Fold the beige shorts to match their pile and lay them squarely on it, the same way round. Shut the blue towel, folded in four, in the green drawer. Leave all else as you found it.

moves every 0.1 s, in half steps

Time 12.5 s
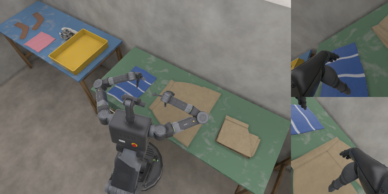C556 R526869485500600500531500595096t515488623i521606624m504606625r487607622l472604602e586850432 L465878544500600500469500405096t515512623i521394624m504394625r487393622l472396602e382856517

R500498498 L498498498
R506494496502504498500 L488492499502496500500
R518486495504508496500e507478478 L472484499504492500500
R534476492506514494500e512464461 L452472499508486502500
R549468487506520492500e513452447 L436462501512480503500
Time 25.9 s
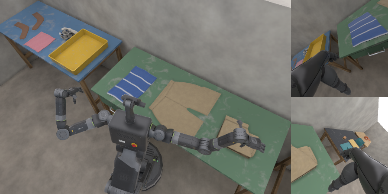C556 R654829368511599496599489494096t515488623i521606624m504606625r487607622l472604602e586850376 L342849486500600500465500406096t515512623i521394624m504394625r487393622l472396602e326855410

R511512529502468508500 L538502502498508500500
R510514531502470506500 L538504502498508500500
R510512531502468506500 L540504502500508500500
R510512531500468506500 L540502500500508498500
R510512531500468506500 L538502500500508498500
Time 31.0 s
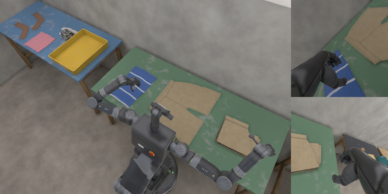C556 R674845364500600500592500538049t515515624i521579626m504580625r488580622l473582609e609851321 L461856510500600500431500428050t515485624i521421626m504421625r488420622l472418609e380846472

R491516602500490500500 L557508527500498500500
R491516600502488500500 L557508527
R491514600502488500500 L555508527500498500500
R491514600500488500500 L555510527500496500500
R491516602500488500500 L555510525
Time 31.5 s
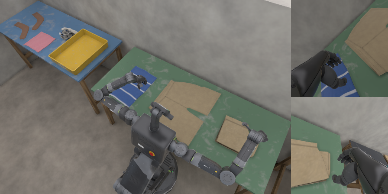C556 R672849389500600500588500547049t515515624i521579626m504580625r488580622l473582609e613847327 L475858516500600499432499426050t515485624i521421626m504421625r488420622l472418609e391848489

R489518600500490500500 L555510525
R489518598502490500500 L555508525502498500500
R487518597502490500500 L553510527
R485520597500488500500 L553510527
R483520595500490500500 L553512527500498498500
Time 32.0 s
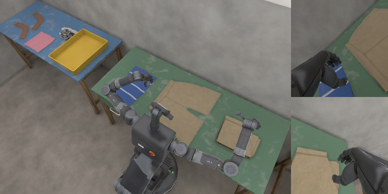C556 R669854413500600500584500555049t515515624i521579626m504580625r488580622l473582609e619844339 L489860523499600500434499425050t515485624i521421626m504421625r488420622l472418609e405852502

R483522595500490500500 L551514527
R481524595502490500500 L551516527500498500500
R479528595502490500500 L549518529500498500500
R479530593502492500500e509474549 L549520529e541506522
R477530593500492500500 L547522528502496500500
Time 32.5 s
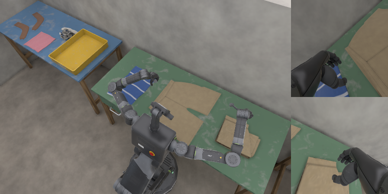C556 R665861437500600500579501562049t515515624i521579626m504580625r488580622l473582609e623841352 L501864530500600499435499424050t515485624i521421626m504421625r488420622l472418609e416854509

R477526591500492498500 L544522530
R475530593500490500500 L544524530
R475532593502490500500 L544526530500498498500
R475530591502490500500 L544528530500496498500
R475530591502490498500 L542526530
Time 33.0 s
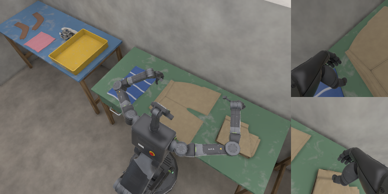C556 R659868460500600500574501567049t515515624i521579626m504580625r488580622l473582609e625839368 L513871538500600499437499422050t515485624i521421626m504421625r488420622l472418609e426857513

R475530593500490498500 L542526530
R475530593500492500500e494498578 L542528530502498500500
R475530591500492500500e490498578 L542528530502496500500
R475530589502490500500 L543526528
R475530587502490498500 L543526528
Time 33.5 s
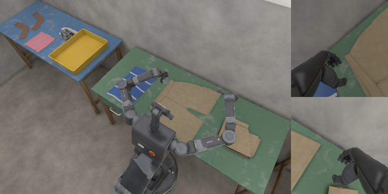C556 R653876483500600499568501573049t515515624i521579626m504580625r488580622l473582609e624839388 L523878546499600500439499421050t515485624i521421626m504421625r488420622l472418609e436860516

R475530587502490498500 L543526528500498498500
R478528585500492500500 L539524528500496500500
R478526581500492500500 L537524526
R478526579502492500500 L537522526502498500500
R480524573502492498500 L535522524502498498500
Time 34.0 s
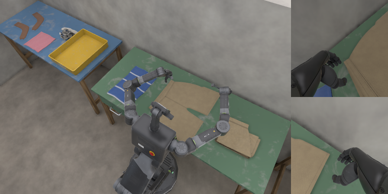C556 R648883504499600499562501578049t515515624i521579626m504580625r488580622l473582609e617843408 L533884553499600499440499420050t515485624i521421626m504421625r488420622l472418609e446863517

R480522569502492498500 L533520522
R483520563500494498500 L529520520500498500500
R483518555 L527516517500498500500
R490512534500498500500 L517508511
R495504514
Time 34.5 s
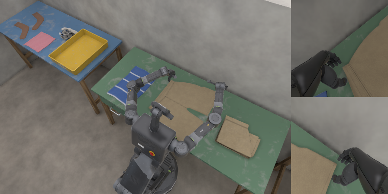C556 R644889518500600499559501581049t515515624i521579626m504580625r488580622l473582609e607846424 L540889558500600499441499419050t515485624i521421626m504421625r488420622l472418609e454864517

hold
hold
hold
hold
hold
R498496494 L496498496
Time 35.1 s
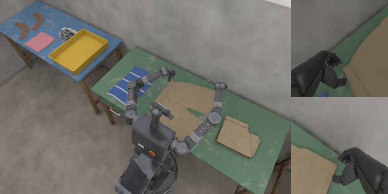C556 R644889519500600499559501581049t515515624i521579626m504580625r488580622l473582609e607846424 L541889558500600500441500419050t515485624i521421626m504421625r488420622l472418609e454864517

hold
hold
R498498498
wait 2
B503500500
B513500500
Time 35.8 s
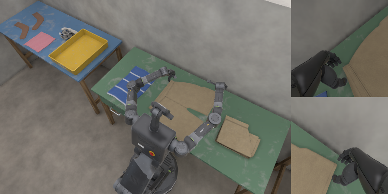C556 R644888518500600500559500581049t515515624i521579626m504580625r488580622l473582609e608846424 L540888558500600500441500419050t515485624i521421626m504421625r488420622l472418609e453864517

B522500500
R502504504500500500500 B524500500
B515500500
hold
hold
